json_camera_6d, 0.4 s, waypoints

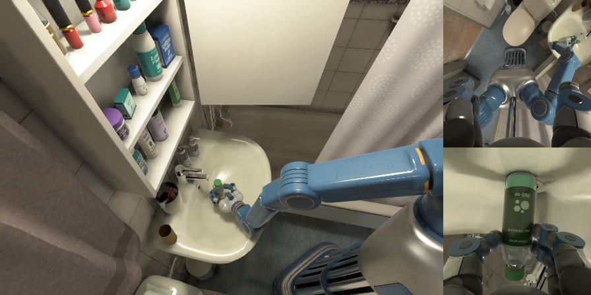R -2 192 952, -54 -37 75, -79 52 -31, 38, tips 0 -31 115, 15 28 117, -16 30 117. L 289 120 55, 5 59 81, -53 -67 52, 115, tips 0 72 116, 15 -71 117, -15 -71 117. Camera 1731, -5 -59 -81
{"right": {"position": [-0.002, 0.192, 0.952], "rotation": [0.277, 0.769, 0.577, -0.795, 0.520, -0.312], "gripper": 0.038, "thumb": [0.000, -0.031, 0.115], "index": [0.015, 0.028, 0.117], "middle": [-0.016, 0.030, 0.117]}, "left": {"position": [0.289, 0.120, 0.055], "rotation": [-0.847, 0.450, -0.281, -0.529, -0.669, 0.521], "gripper": 0.115, "thumb": [0.000, 0.072, 0.116], "index": [0.015, -0.071, 0.117], "middle": [-0.015, -0.071, 0.117]}}

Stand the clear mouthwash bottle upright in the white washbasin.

{"right": {"position": [-0.003, 0.192, 0.953], "rotation": [0.280, 0.766, 0.579, -0.787, 0.528, -0.318], "gripper": 0.039, "thumb": [0.000, -0.032, 0.115], "index": [0.015, 0.029, 0.117], "middle": [-0.016, 0.032, 0.117]}, "left": {"position": [0.289, 0.120, 0.055], "rotation": [-0.847, 0.450, -0.281, -0.529, -0.669, 0.522], "gripper": 0.115, "thumb": [0.000, 0.072, 0.116], "index": [0.015, -0.071, 0.117], "middle": [-0.015, -0.071, 0.117]}}
